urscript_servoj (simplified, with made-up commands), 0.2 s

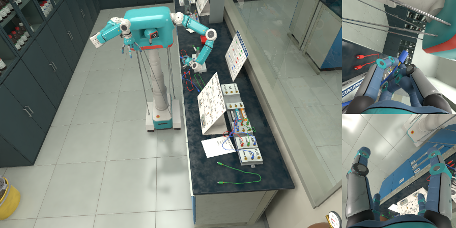R joints 86 40 -46 103 99 -115 -8, 401 -120 1290, 0 0 -100, 0 100 0, 126, tips 0 -73 123, 72 0 123, 0 72 123, -72 0 123. L joints 42 67 -92 98 -37 90 -78, 136 294 1004, -85 -51 -10, 39 -76 52, 0, tips 0 -17 96, 10 0 123, 0 17 68, -6 0 123. Torso joints 615. Base. Camera 1940 223 2226, -67 -4 -74, 3 100 -8
right: servoj([1.4968, 0.6944, -0.8089, 1.7899, 1.7289, -2.0037, -0.1331])
right: rq_move(0)
right: set_thumb([0.000, -0.073, 0.123])
right: set_index([0.072, 0.000, 0.123])
right: set_middle([0.000, 0.072, 0.123])
right: set_ring([-0.072, 0.000, 0.123])
left: servoj([0.7350, 1.1679, -1.6095, 1.7082, -0.6481, 1.5673, -1.3560])
left: rq_move(255)
left: set_thumb([0.000, -0.017, 0.096])
left: set_index([0.010, 0.000, 0.123])
left: set_middle([0.000, 0.017, 0.068])
left: set_ring([-0.006, 0.000, 0.123])
set_torso([0.615])
set_base([0.000, 0.000, 0.0000])

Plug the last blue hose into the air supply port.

right: servoj([1.4972, 0.6944, -0.8087, 1.7907, 1.7296, -2.0039, -0.1320])
left: servoj([0.7516, 1.1899, -1.6157, 1.6818, -0.5388, 1.5380, -1.1741])
left: set_thumb([0.000, -0.023, 0.085])
left: set_index([-0.002, 0.000, 0.117])
left: set_middle([0.000, 0.018, 0.079])
left: set_ring([0.005, 0.000, 0.116])
set_base([0.000, 0.000, 0.0002])
